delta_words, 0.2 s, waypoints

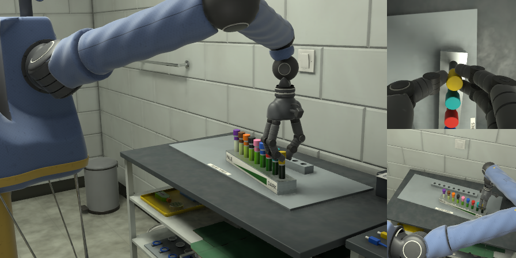R 267 397 1361, 0 100 0, -94 0 -33, 12, tips 0 -17 176, 15 15 176, -15 21 178. Camera 523, -1 22 97, 100 3 0

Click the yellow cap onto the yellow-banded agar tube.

R right 1 up 2 tipaway 0 open 1t500498500i500502500m500502500
